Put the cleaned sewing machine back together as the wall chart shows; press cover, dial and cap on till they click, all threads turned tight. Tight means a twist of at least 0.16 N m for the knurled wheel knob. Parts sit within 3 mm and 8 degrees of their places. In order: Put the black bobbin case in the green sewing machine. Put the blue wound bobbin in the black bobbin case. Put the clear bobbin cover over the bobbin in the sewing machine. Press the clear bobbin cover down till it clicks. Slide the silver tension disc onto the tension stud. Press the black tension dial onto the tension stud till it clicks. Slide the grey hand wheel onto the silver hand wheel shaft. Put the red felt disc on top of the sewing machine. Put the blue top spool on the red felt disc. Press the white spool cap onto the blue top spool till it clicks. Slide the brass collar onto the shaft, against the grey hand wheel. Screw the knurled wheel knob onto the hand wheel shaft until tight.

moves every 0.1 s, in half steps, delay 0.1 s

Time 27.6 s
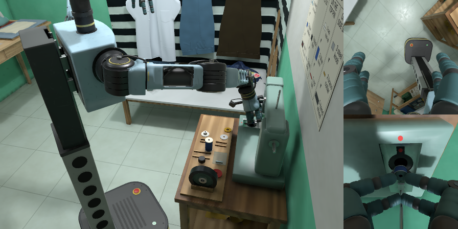C536 R582689485536593490528500596010t519487609i519513609m481506609r481494609e522604435 L461587577500600500547500412112t519566631i519434631m481434631r481566631e389557586

R498500499
R498504499
R497508498499500502500
R498510499500500504500
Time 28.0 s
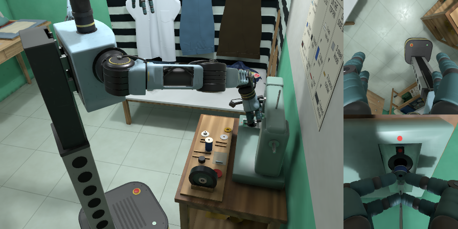C536 R582690485536593490528500596010t519487609i519513609m481506609r481494609e522604435 L461587577500600500547500412112t519566631i519434631m481434631r481566631e389557586

R497510501
R498510499501500503500
R497510498501498503500
R497512496
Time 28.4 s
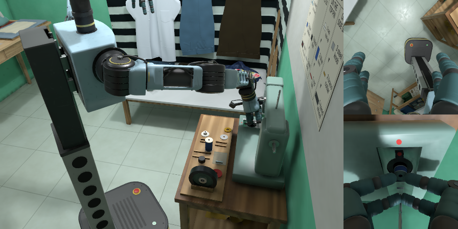C536 R582692486534594490528500596010t519487609i519513609m481506609r481494609e521606437 L461587577500600500547500412112t519566631i519434631m481434631r481566631e389557586

R497512498
R498512499
R498508499
R498506499
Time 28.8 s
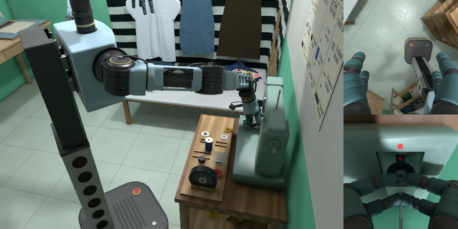C536 R582694486533594490527501596010t519487609i519513609m481506609r481494609e521608438 L461587577500600500547500412112t519566631i519434631m481434631r481566631e389557586

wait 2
R499498497
hold
Rm500498499r500502499
Ri500499500m500499500r500501500
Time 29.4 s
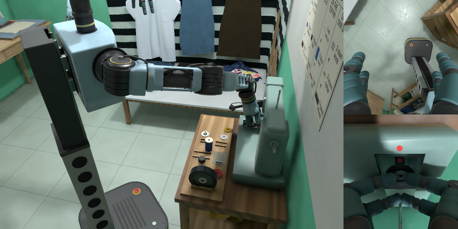C536 R582695486533594490527500596010t519487609i519513609m481506609r481494609e521608438 L461587577500600500547500412112t519566631i519434631m481434631r481566631e389557586

R499498497500502500500t500499500i500501500m500501500r500499500
Rt500496500i500503500m500503500r500497500
R497494498500500500500t500494500i500506500m500505499r500495499
R497488498i500505500m500511500r500489500
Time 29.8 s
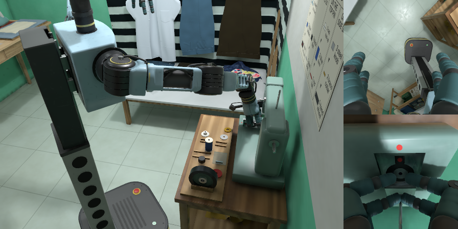C536 R582695486533594490528501596014t519484609i519515609m481508609r481492609e521608438 L461587577500600500547500412112t519566631i519434631m481434631r481566631e389557586

R497482498m500510500r500490500
R498484499
hold
hold
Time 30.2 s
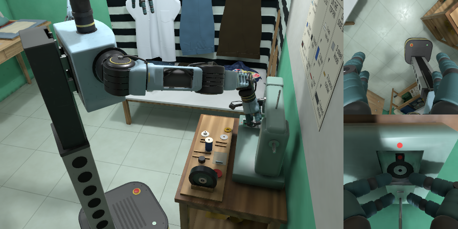C536 R582693486533594490527501596022t519481609i519519609m481518609r481482609e521607437 L461587577500600500547500412112t519566631i519434631m481434631r481566631e389557586

hold
R486490501t500495500i500506500m500506500r500494500e502486497
R469478506500498500500t500494501i500507501e507474488
R447466512500484500500e510458469
